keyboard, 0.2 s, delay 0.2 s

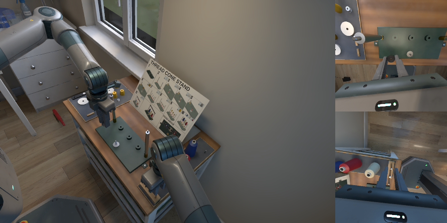R 50 666 251, 0 100 0, -73 0 -69, 22. L -214 692 556, -1 100 1, 79 1 -61, 29. Base. Camera 798, 9 72 69, 99 -13 0

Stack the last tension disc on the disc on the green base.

L> d12 f10 s13 x10
